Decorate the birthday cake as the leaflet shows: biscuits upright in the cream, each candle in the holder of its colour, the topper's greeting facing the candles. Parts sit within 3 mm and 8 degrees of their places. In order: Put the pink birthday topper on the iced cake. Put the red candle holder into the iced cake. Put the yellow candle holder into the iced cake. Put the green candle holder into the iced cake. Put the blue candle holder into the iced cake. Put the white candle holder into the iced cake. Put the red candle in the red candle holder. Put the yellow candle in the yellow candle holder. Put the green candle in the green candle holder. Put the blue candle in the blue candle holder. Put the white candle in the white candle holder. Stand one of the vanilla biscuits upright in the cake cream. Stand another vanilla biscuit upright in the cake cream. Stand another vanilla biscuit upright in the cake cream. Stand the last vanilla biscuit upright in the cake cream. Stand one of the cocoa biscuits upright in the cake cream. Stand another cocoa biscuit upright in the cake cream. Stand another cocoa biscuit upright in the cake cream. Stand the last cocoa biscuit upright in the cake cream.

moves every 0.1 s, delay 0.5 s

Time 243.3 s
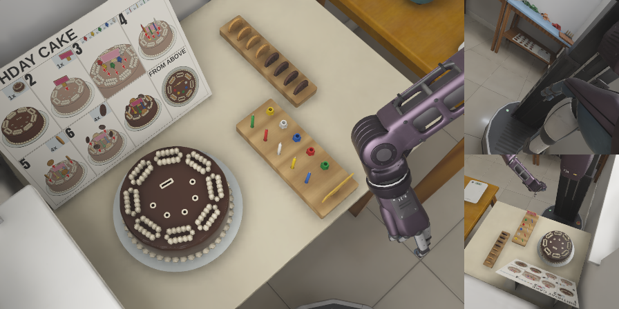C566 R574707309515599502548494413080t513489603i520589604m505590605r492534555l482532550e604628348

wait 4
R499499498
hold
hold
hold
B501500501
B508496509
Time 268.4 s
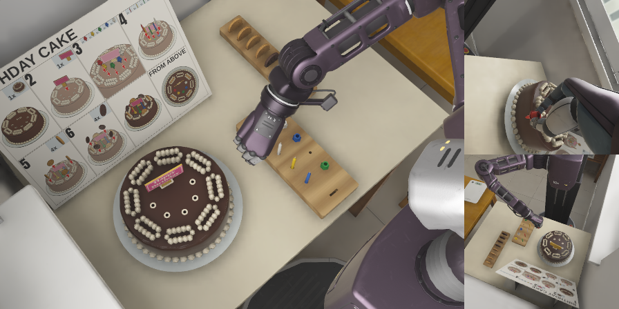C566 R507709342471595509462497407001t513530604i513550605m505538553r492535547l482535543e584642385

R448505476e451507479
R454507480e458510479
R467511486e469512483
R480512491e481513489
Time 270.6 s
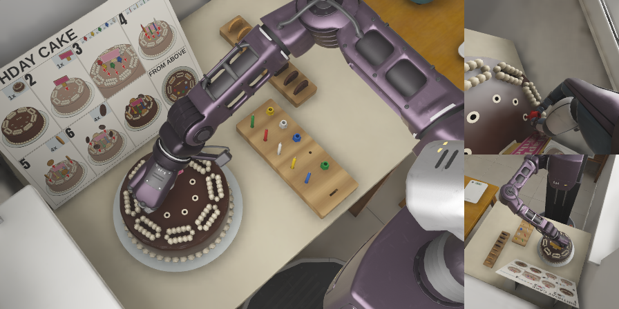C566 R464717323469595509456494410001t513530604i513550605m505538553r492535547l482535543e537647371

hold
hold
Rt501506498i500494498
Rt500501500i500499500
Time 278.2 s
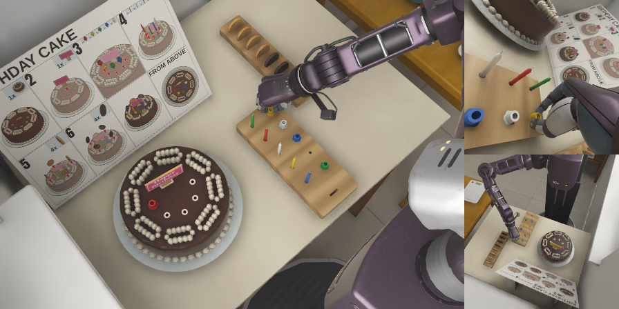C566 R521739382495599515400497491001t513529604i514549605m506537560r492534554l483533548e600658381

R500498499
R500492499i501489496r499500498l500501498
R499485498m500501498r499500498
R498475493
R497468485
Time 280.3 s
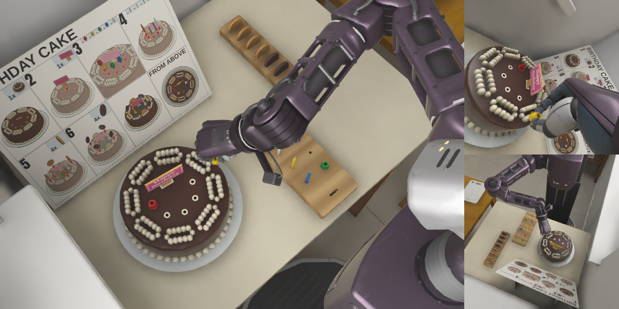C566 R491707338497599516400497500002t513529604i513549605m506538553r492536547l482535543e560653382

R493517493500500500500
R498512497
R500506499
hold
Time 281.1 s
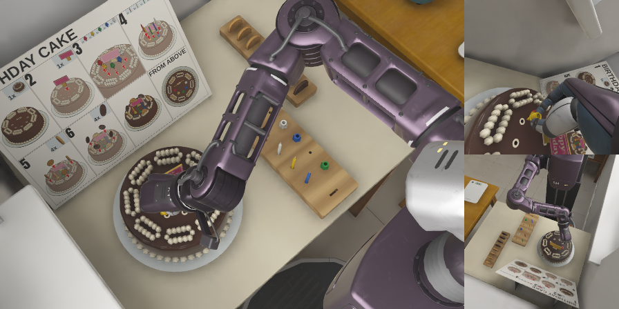C566 R471713318498599516400497504002t513529604i513549605m506538553r492536547l482535543e529650365

R501503500499500501500
R501507500
R501509500
R500508499
R500507499
R500507499
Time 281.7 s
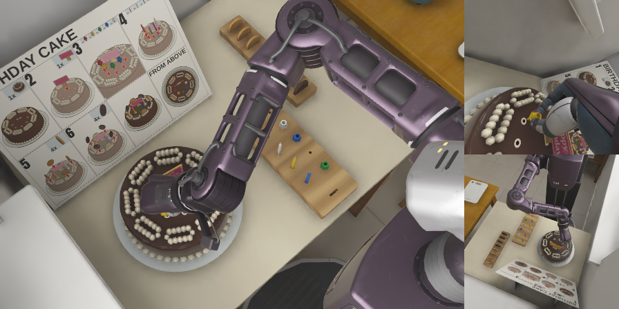C566 R471714317497599515400497504002t513529604i513549605m506538553r492536547l482535543e529650365

R500508499
R500507499
R500505499
hold
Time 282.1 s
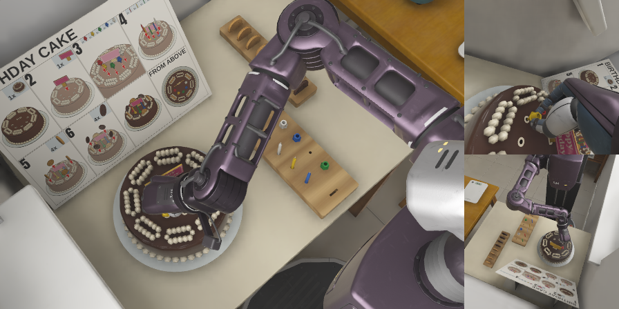C566 R471717318497599515400496504002t513529604i513549605m506538553r492536547l482535543e530653366

hold
hold
Rt501508498i501492498
Rt500503499i500497499
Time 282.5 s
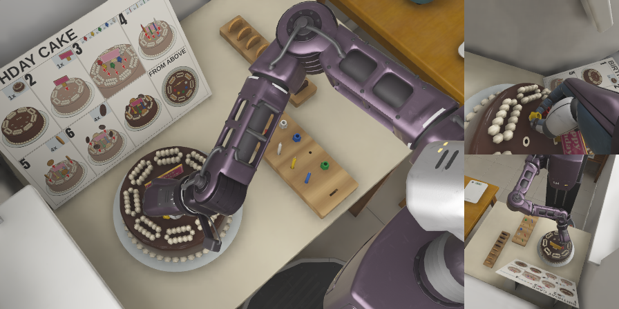C566 R471720318497599515400496504002t513529604i513549605m506538553r492536547l482535543e530655366

Rt500499500i500501500
Rt500497500i500503500
Rt500497500i500503500
hold
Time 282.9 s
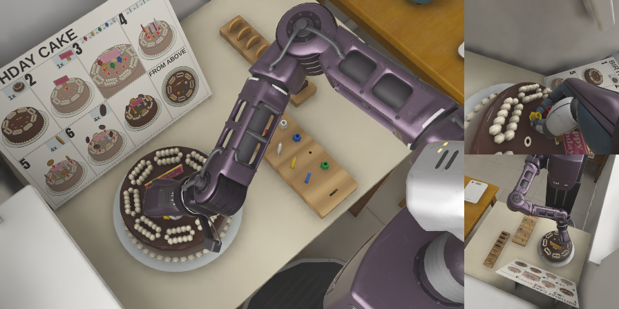C566 R471720318496599515400496504002t513529604i513549605m506538553r492536547l482535543e530655366

Ri500502500m500499502r500500501l500500501
Rt500499500m500498504r500499503l500499503
Rt500499500i499502500m500499506r500497504l501498504
Rm500500505r500499505l501499504
Rt500499500m500500504l500500503
Rm499500504r500500502l500500502
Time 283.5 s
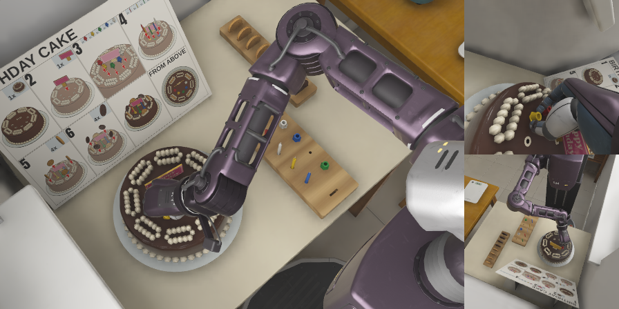C566 R471720318496599515400496504007t513525604i513553605m506538553r492536547l482535543e530655366

Rm499500502r500500502
Rm500500502l500500501
R501496499t500498500i500501500r500500502l500500501e500494501
R501490499e500489502
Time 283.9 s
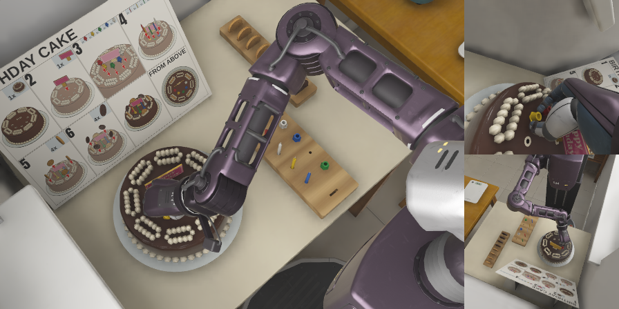C566 R471720318496599515400496504008t512525604i512555605m506536559r492534552l482533547e530655366

R508485502500498500500m500501500
R519483507499496500500
R534485514499491500500
R545489520498485500500e549483532
R551495522498480499500
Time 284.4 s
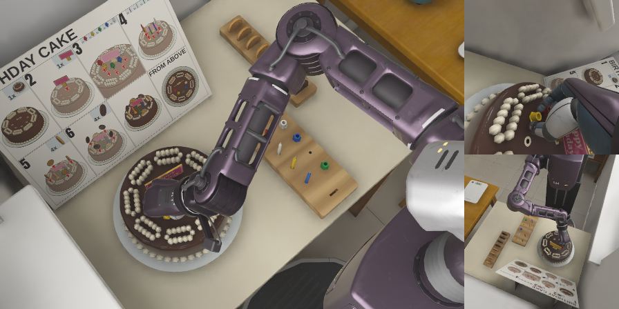C566 R471719318496599514400496504010t512523604i512556605m506536562r492534555l482533549e530654366

R550498521497478499500
R548501519497478498500
R544501518497477498500
R542502517498477498500
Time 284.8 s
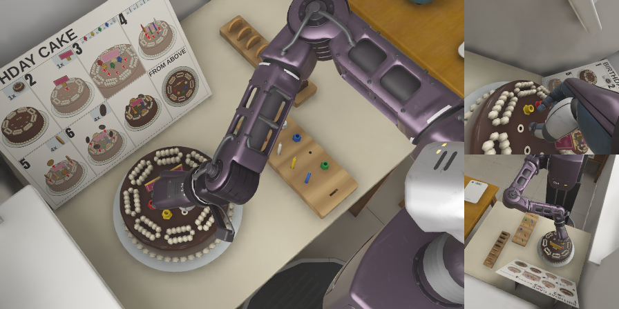C566 R479713321495599513400495497011t512522604i513556605m506537562r492534555l482533550e541649374

R541503517498477498500
R538504515498479498500e536474501
R534504514497481498500e526472498
R531504513498482498500e518476496
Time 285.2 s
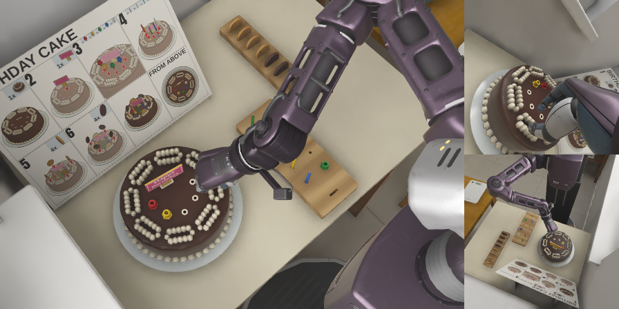C566 R495713329493599509404496473011t512522604i513556605m506537562r492534555l482533550e558645382

R527504513499484498500e518485497
R524505512499487499500e523497499
R523505511499488499500e529508500
R525505511499486499500e538522499
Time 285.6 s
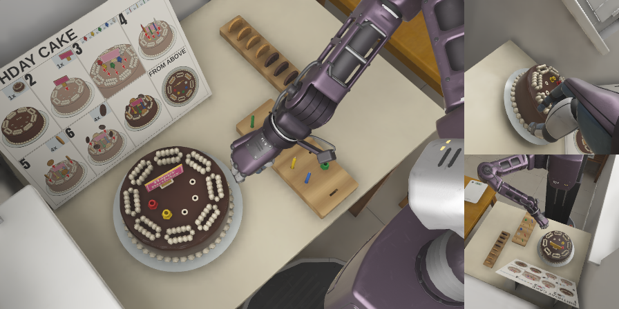C566 R512714336493600504417496444011t512522604i513556605m506537562r492534555l482533550e578634384

R533508513499482498500e550535496
R542512516498480497500
R549517520499479498500
R546521519499482498500
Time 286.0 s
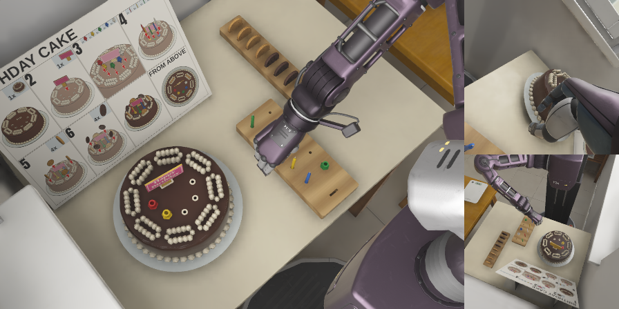C566 R521715340494600501428496431011t512522604i513556605m506537562r492534555l482533550e584631383

R535525514500488498500
R521525509
R509520504
R502512501
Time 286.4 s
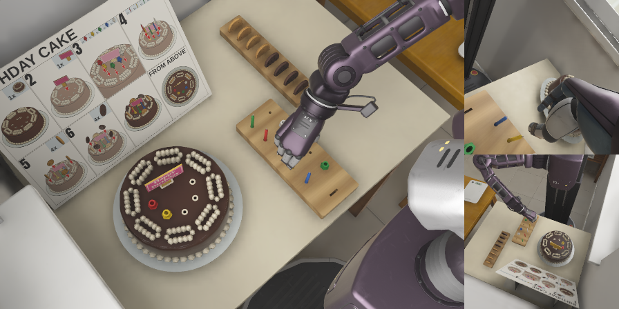C566 R533718345496600498443496418011t512522604i513556605m506537562r492534555l482533550e600641382

R499505500e507514496
hold
hold
hold
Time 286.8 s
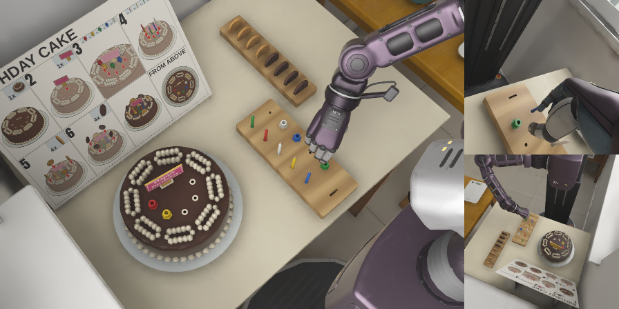C566 R548728351499600496458496409011t512522604i513556605m506537562r492534555l482533550e609647379

R499503497
R500507495
R500510494
R500512495
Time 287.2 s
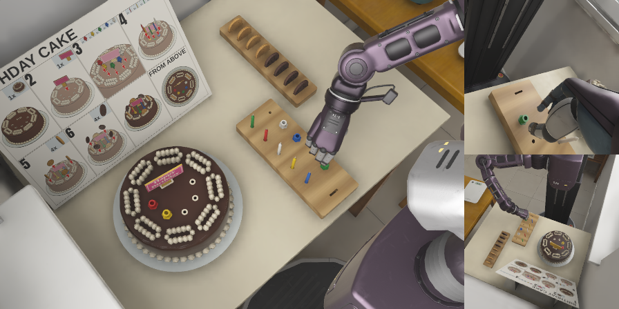C566 R548730352499600497458497409011t512522604i513556605m506537562r492534555l482533550e611651379

R500514497
R500516498e498509500
R500513499e500509499
R499510499
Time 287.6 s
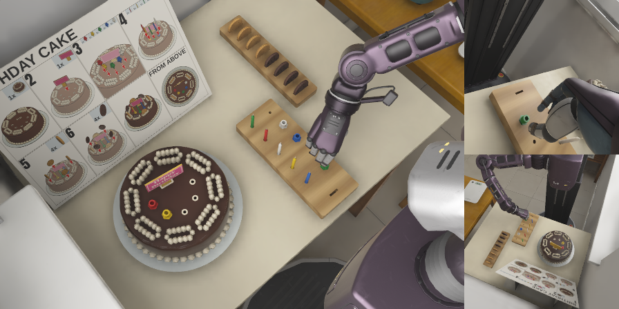C566 R548731351499600497458497409011t512522604i513556605m506537562r492534555l482533550e610651379

hold
hold
hold
Rt500504500i500495500
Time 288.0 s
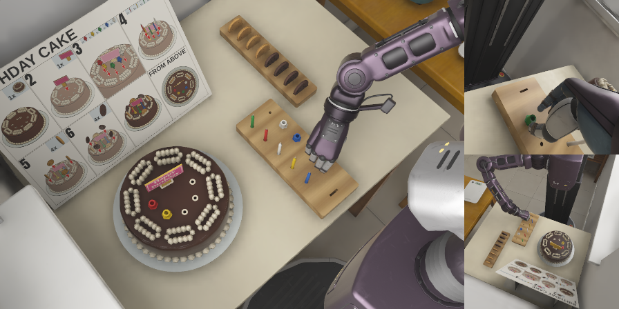C566 R548736350499600497458497409011t512522604i513556605m506537562r492534555l482533550e608654379

hold
Rt500504500i500494500
Rt500503500i501494500
Rt500503501i501494500
Rt500503501i501494500
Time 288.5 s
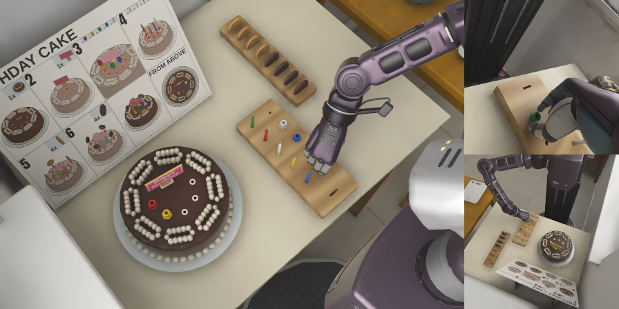C566 R548739350499600497458497409011t512522604i513556605m506537562r492534555l482533550e608656379

R500500499t501503499i501495498
Rt501508497i501491496m500500498r500501498l501500499
Rt501512495i502488494m500500497r500500497l501500498
Ri502489496
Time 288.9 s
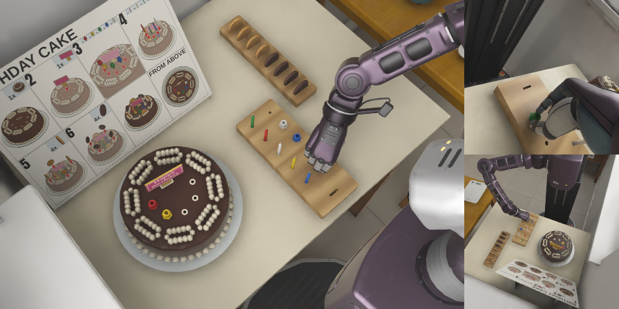C566 R548739350499600497458497409004t512527604i513550606m506537562r492534555l482533550e608656379

Rt501513496i502488496m500500497r500500498l500500498
Rr500500498l500500498
Rm500500497r500500498
hold
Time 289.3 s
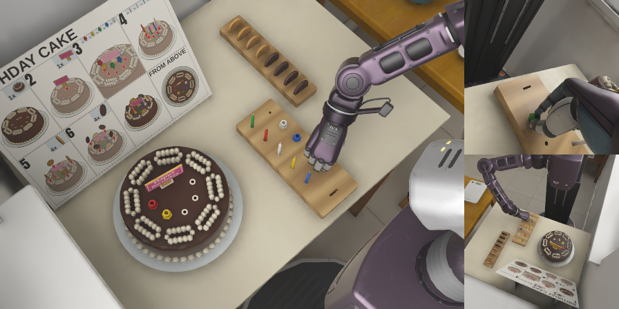C566 R548739350499600497458497409002t513527605i513547605m506537561r492534554l482533549e608656379

R499496499t502512496m500500497r500500498l500501498
R499490499
R499480499
R497469498500501501500m500500498r500501498l500501498
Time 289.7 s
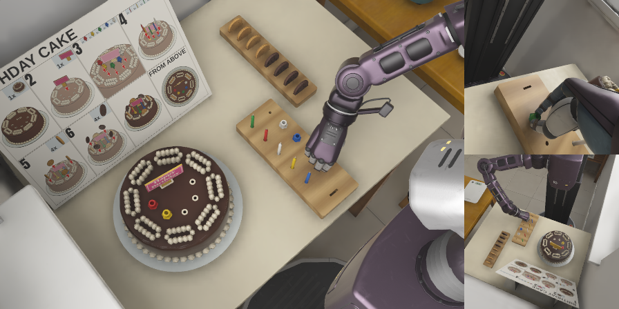C566 R548739350499600497458497409002t512528604i513548606m506537558r492534552l482533547e608656379

R490460495
R479454491500502500500
R467456485500502500500e482487508
R457462481500503500500m500501499r499501499e466487513
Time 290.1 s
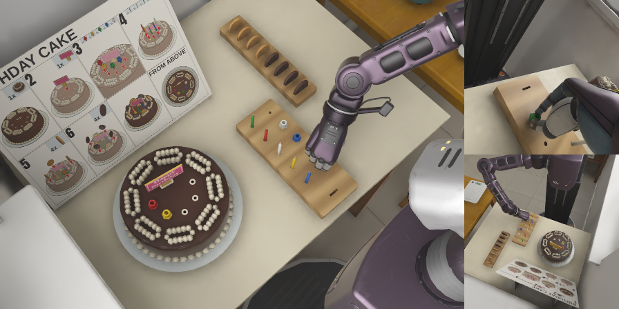C566 R548737350499600497458497409002t512528604i513547606m506537555r492534550l482534545e608655379

R451470478500503500500e454488515
R447477477500503500500e447490514
R445482476499503500500e442491511
R444487475499504500500e439491507
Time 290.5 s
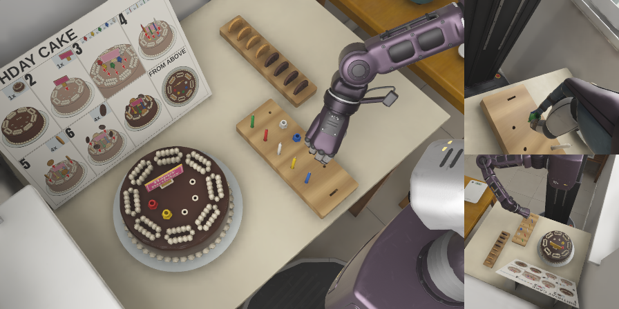C566 R545724349498600497457496410002t512528604i513547606m506537553r492534548l482535543e611651378

R443491474499504501500e438493502
R443494474500504501500e437493497
R442497475500503501500
R442499475500503501500
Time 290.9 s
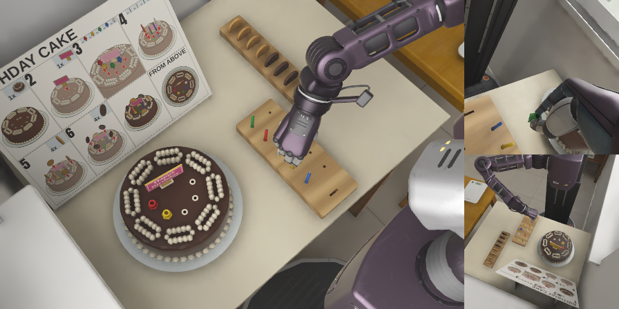C566 R528712341498600498454497411002t512528604i513547606m506538552r491535547l482535543e596646383

R444503475500503501500
R448506477e449504482
R458510481500502501500
R471512488
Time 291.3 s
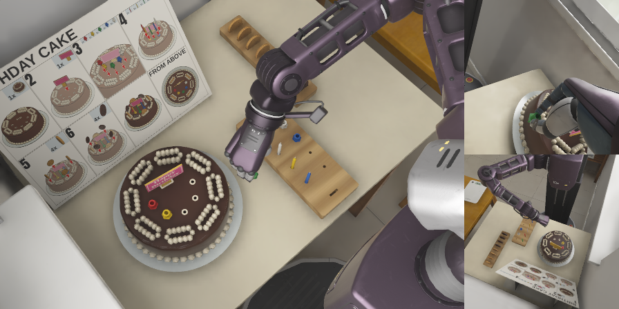C566 R507708332499600497450496414002t512528604i513547606m506538552r491535547l482535543e572643384

R485513493
R494511497
R498508499t503512496r500501500
hold
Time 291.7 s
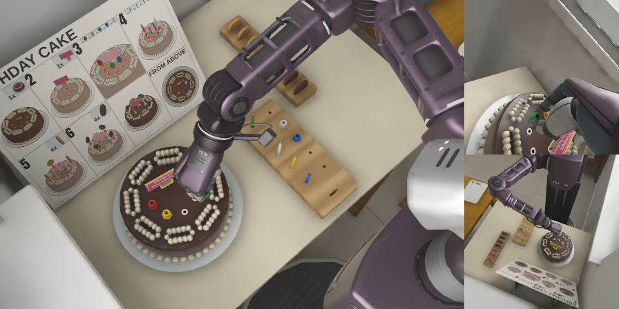C566 R486708323499600497447496415002t512528604i513547606m506538552r491535547l482535543e550644379

hold
hold
R500502499
R500504499500500501500
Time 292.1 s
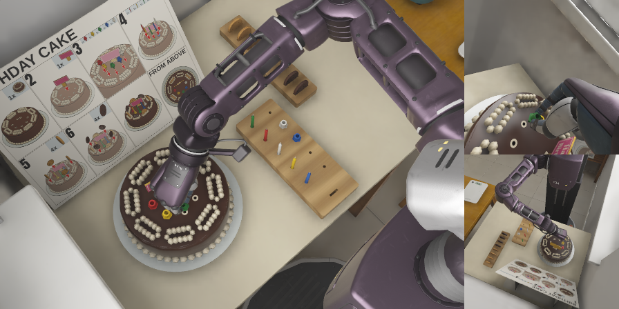C566 R479713319498600496446496416002t512528604i513547606m506538552r491535547l482535543e542647375

R499505499
R499505499
R500506499
R500506498
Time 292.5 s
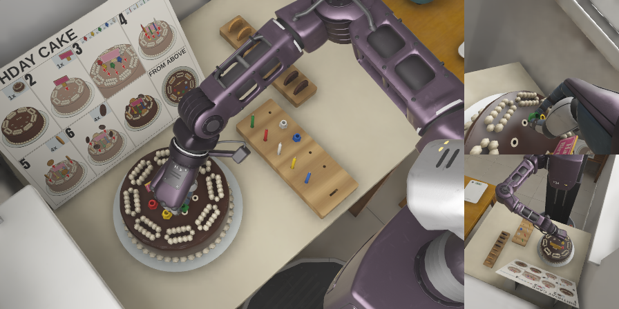C566 R478714319498600497446496416002t514528604i513548606m506538552r491536547l482535543e542648375

R500507498
R500507499
R500508499
R500507499
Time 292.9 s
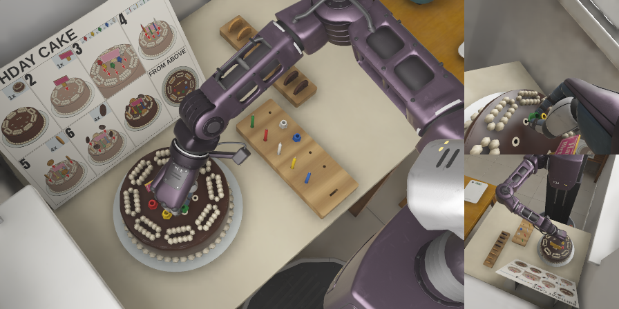C566 R478715319497600496446495416002t514528604i513548606m506538552r491536547l482535543e542649375

R500505499
R500502499
hold
Rt500512496
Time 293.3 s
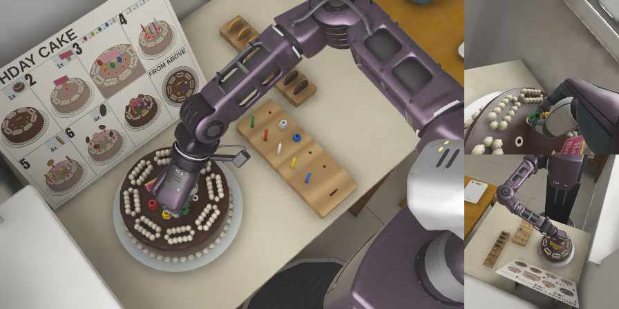C566 R478718319497600496446495416002t514528604i513548606m506538552r491536547l482535543e542651375

hold
Rt500506498i501493498
Rt501500500i500499500
Rt501498500i500502500
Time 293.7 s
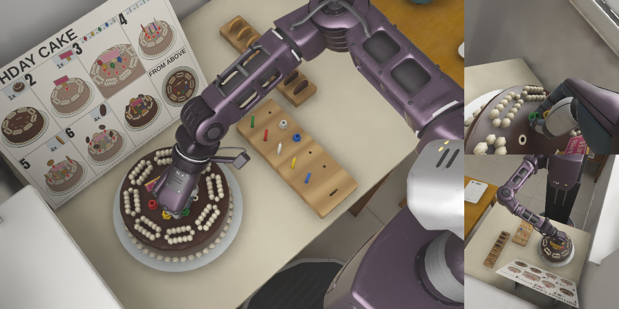C566 R478720319497600496446495416002t514528604i513548606m506538552r491536547l482535543e542652374

Rt501496500i500504500
Rt500496500i499505500
Rt500497500i499505500m500500501
Rt499500500m500500502r500499504l500499501
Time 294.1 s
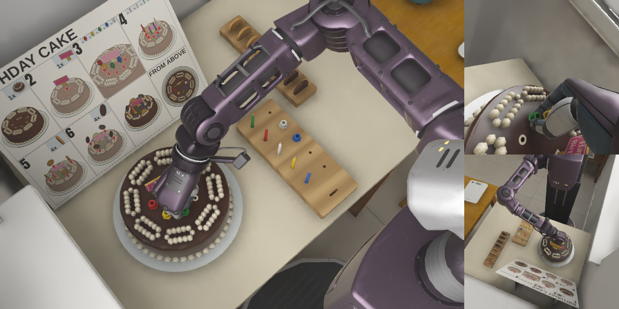C566 R478720319497600496446495416003t513527604i513548606m506538552r491536547l482535543e542652374

Ri500502499m500500504r500499503l500498505
Rm500499506r500498506l500499503
Rm500499504r500499504
Rm500498504r500499504l501499502
Rm499499503l501499503
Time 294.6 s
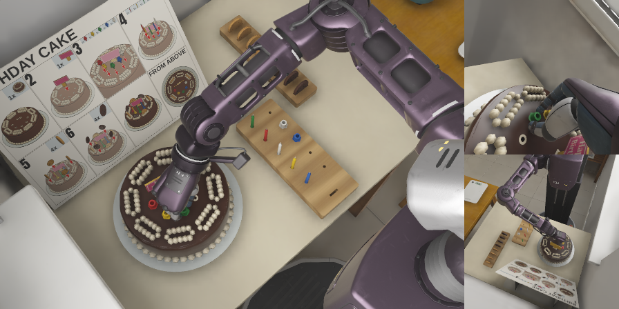C566 R478720319497600496446495416010t514523604i513554606m506538553r491536547l482535543e542652374

hold
R500499498t500498500i500501500m500500502r500500501
R500493499l500500501
R501487500t500499500m500501501
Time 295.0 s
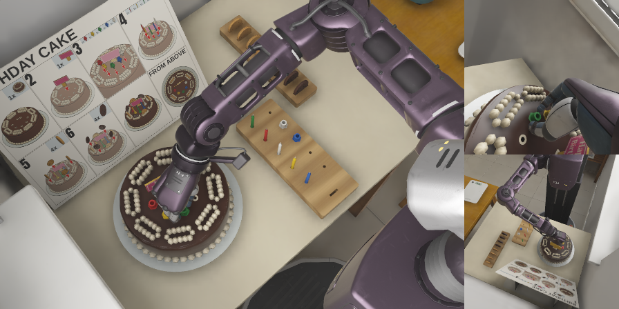C566 R478720319497600496446495416009t513524604i513555605m506537558r491534553l481534546e542652374

R508482505
R516482512500501500500e518485510
R529486523500504500500e535484517
R539491532500507500500e548487520
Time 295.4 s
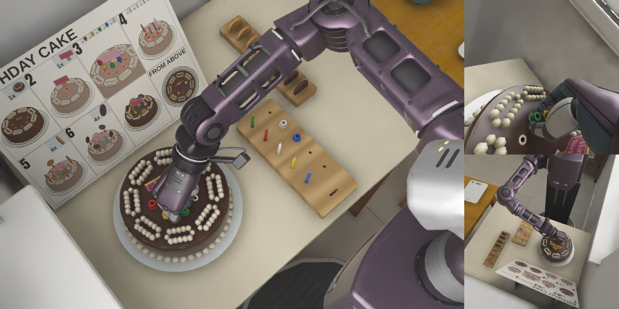C566 R478720319497600496446495416010t513523604i513556605m505536561r491534555l482533549e542652374

R547496537500509499500e558493519
R548499539500510499500e563496516
R548503538500510499500e564499511
R548505538501511499500e565502506
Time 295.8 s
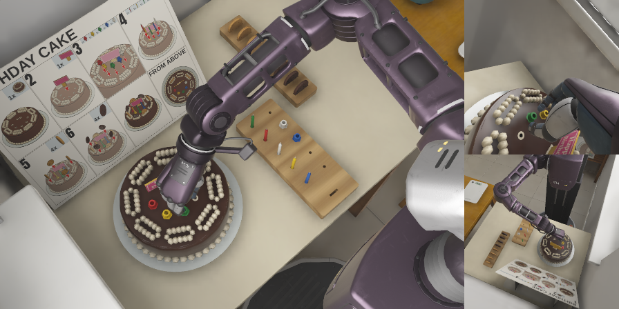C566 R482714322497600496445495416011t513523604i513557605m505537562r491534556l482532550e545649376

R548507538501511499500e565502501
R548510539501512499500e563505495
R547512538500511499500e560506491
R546515537500510499500e556509487
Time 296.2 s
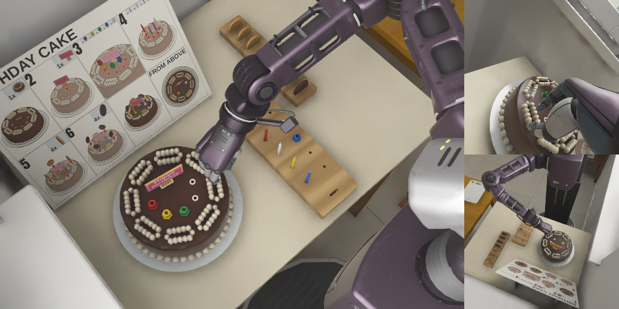C566 R501713339496600497435495424011t513523604i513557605m505537562r491534556l482532550e571645384

R544519535500508499500e548508486
R540523532500507499500
R529526524
R517526514
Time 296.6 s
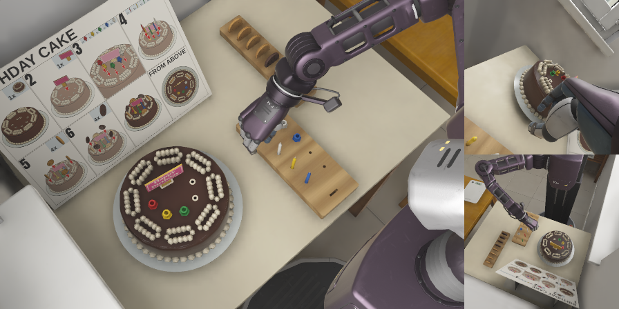C566 R516715352496600498425496434011t513523604i513557605m505537562r491534556l482532550e590646384

R506520506
R501513501
hold
R499502499501501500500
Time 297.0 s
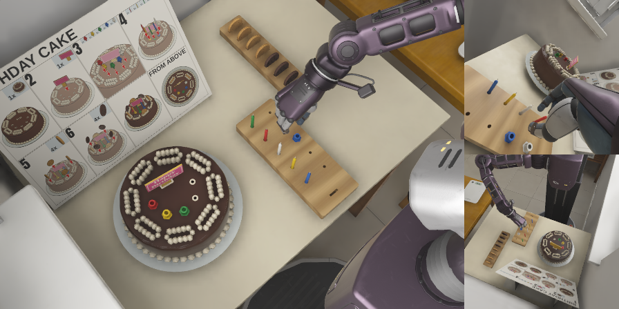C566 R532723365497600498419496442011t513523604i513557605m505537562r491534556l482532550e608649380

hold
hold
hold
R499502497
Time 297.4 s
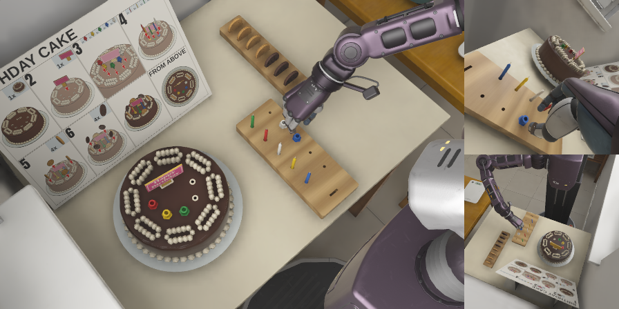C566 R535730367497600498418496442011t513523604i513557605m505537562r491534556l482532550e610652379

R499506496
R499510495
R498512496
R499514497
R499515498
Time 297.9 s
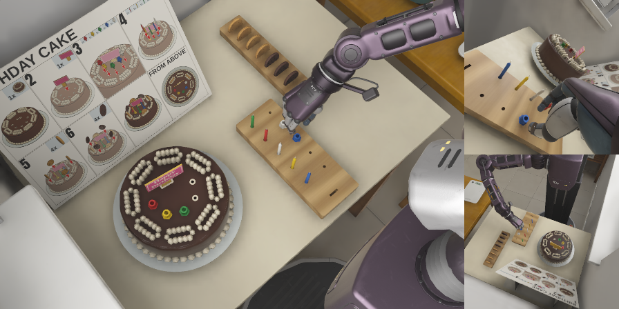C566 R535730367497600498418496443011t513523604i513557605m505537562r491534556l482532550e609652379

R500513499
R499509499
R499505499
hold
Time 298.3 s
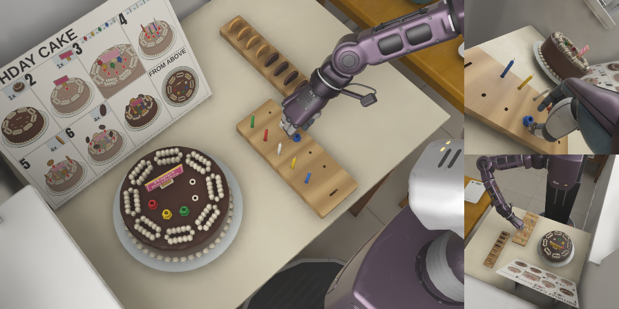C566 R535734366497600498418496443011t513523604i513557605m505537562r491534556l482532550e608653379

R500500499
hold
hold
Rt500504500i500496500
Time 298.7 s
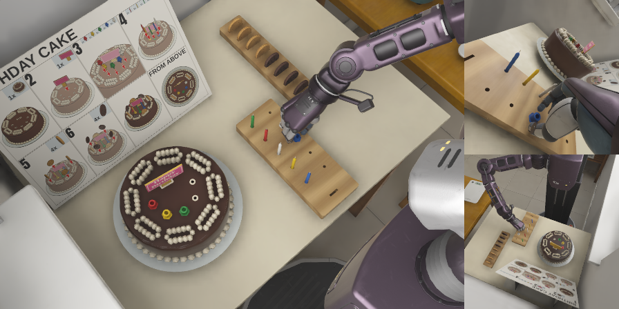C566 R534739366497600498418496443011t513523604i513557605m505537562r491534556l482532550e606656380

hold
Rt500504500i500496500
Rt500504500i501495500
hold
Rt500503500i501495500
Rt500502499i500497499
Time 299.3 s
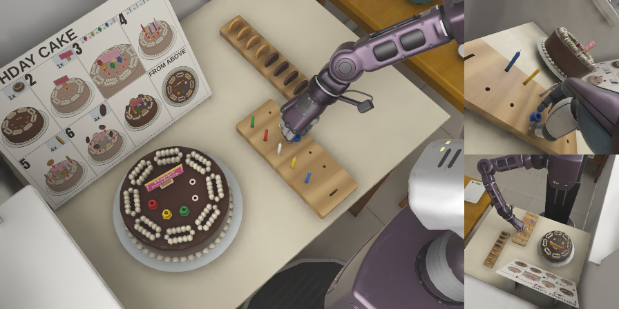C566 R535739366497600498418496443009t513524604i513555605m505537562r491534556l482532550e606656380

Rt501507498i501493498m500500499r500500498l500501499
Rt501511496i501490496m500500497l501500498
Rt501511496r500500497l501500498
Rt501512496i501489496m500500497l501500498
